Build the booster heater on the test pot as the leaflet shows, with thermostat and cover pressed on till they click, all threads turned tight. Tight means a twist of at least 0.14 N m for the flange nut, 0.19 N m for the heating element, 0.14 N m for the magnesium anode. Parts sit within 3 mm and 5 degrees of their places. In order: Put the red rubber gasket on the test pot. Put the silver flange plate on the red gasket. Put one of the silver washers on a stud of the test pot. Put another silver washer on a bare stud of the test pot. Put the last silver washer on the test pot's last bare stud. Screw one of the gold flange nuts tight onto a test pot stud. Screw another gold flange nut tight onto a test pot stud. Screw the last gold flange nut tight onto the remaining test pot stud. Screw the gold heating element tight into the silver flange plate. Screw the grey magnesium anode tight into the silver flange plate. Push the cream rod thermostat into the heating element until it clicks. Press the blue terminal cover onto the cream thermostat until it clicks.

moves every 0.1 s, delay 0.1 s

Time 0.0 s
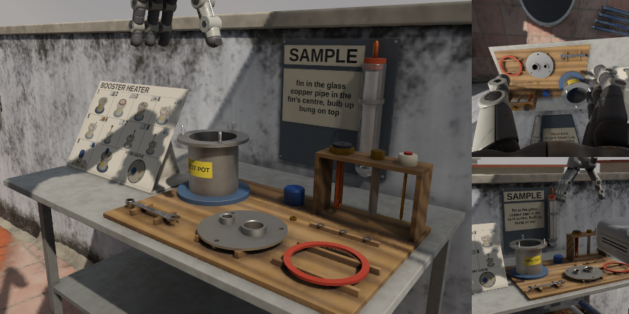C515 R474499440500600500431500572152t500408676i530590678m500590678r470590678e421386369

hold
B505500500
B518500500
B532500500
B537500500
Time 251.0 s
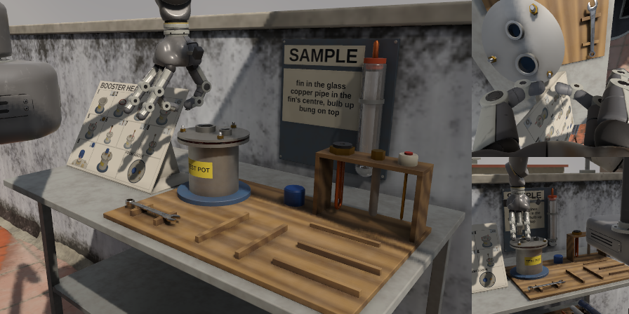C515 R465542509503600502418503443018t500478659i530615665m500520661r470625657e395433448

Rt500441518m500559517
Rt500446508m500554506
Rt500461497i500505496m500534497
Rt500480495i500505496
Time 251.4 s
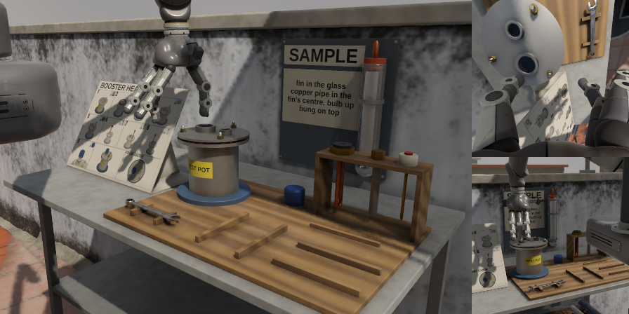C515 R465542509503600502418503443138t500420680i530621660m500582681r470625657e395433448

Rt500491497i500503497
hold
R503499498500496500500t500506500m500493500
R513498495499487500500t500512500m500488500
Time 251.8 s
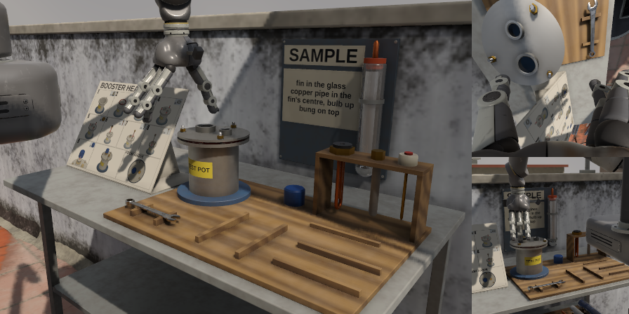C515 R465542509503600502418503442152t500408676i530622660m500590678r470625657e396433448

R526498490499478500500m500488500
R541499484499472500500t500509499m500489500
R551499479499470500500t500507499m500489500
R555500478499471501500t500507500m500489500
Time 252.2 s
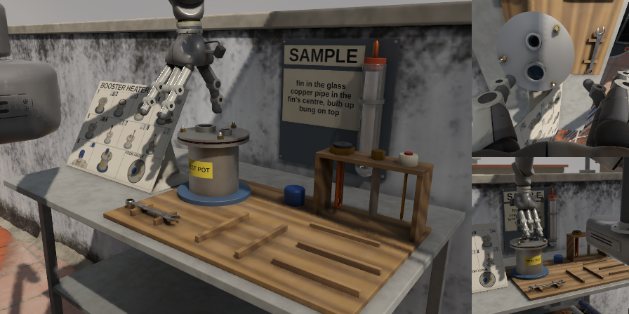C515 R479541504503600501444502417129t500421676i530621660m500574678r470625657e410428448

R555501478500473501500t500507500m500489500
R554502478500474500500t500507500m500488500
R554502479500474500500t500508500m500488500
R554502478499474500500t500508500m500488500
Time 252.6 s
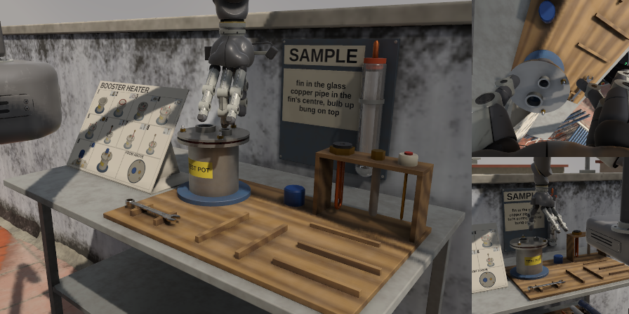C515 R503542494501600501483501401106t500430676i530621660m500559678r470625657e432427446

R554503478499474500500t500509500m500488500
R554503479500474500500t500509500m500488500
R554503478500473500500t500509499m500495500
R554503478500473500500t500510499m500495500
